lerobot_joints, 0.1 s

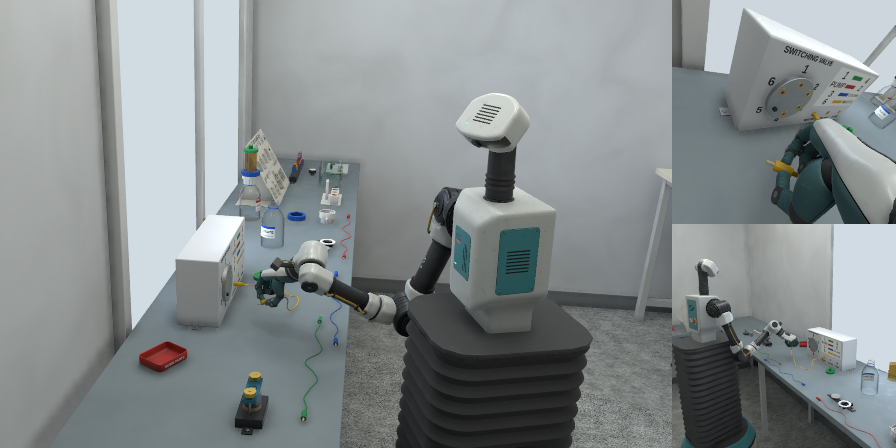R joints 13 10 111 -24 -88 59, 482 -365 78, 25 -2 -97, 48 -86 14, 0, tips 17 35 106, 19 56 108, 7 45 62, -10 44 55, -23 42 50. Torso joints 318. Base. Camera 711 1336 896, -23 -92 -32, -97 22 5
{"j1.pos": 12.8, "j2.pos": 9.8, "j3.pos": 111.3, "j4.pos": -23.7, "j5.pos": -87.7, "j6.pos": 59.1, "grip.pos": 0, "thumb_x.pos": 17.5, "thumb_y.pos": 35.2, "thumb_z.pos": 105.7, "index_x.pos": 18.8, "index_y.pos": 55.7, "index_z.pos": 107.6, "middle_x.pos": 6.6, "middle_y.pos": 45.1, "middle_z.pos": 62.2, "ring_x.pos": -10.4, "ring_y.pos": 43.8, "ring_z.pos": 55.3, "little_x.pos": -22.6, "little_y.pos": 42.0, "little_z.pos": 50.4, "t1.pos": 318.1, "forward.pos": 0.0, "left.pos": 0.0, "turn_left.pos": 0.0}

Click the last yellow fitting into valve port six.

{"j1.pos": 17.6, "j2.pos": 5.9, "j3.pos": 107.0, "j4.pos": -38.1, "j5.pos": -93.4, "j6.pos": 65.8, "grip.pos": 0, "thumb_x.pos": 22.5, "thumb_y.pos": 63.2, "thumb_z.pos": 84.7, "index_x.pos": 25.7, "index_y.pos": 29.7, "index_z.pos": 84.6, "middle_x.pos": 6.6, "middle_y.pos": 45.0, "middle_z.pos": 61.9, "ring_x.pos": -10.5, "ring_y.pos": 43.9, "ring_z.pos": 55.3, "little_x.pos": -21.5, "little_y.pos": 42.4, "little_z.pos": 50.1, "t1.pos": 318.1, "forward.pos": -0.1, "left.pos": 0.0, "turn_left.pos": 0.0}
